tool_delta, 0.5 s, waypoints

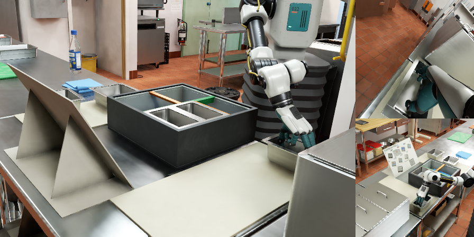R 360 445 953, -6 100 6, 69 9 -71, 75, tips 15 12 124, 22 113 121, 4 91 125, -13 108 121, -19 34 62. Base. Camera 1395, 2 35 94, 100 -4 0

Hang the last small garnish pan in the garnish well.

R500501507500500500514t500482500i502513493r498516493l500500500 B501500500
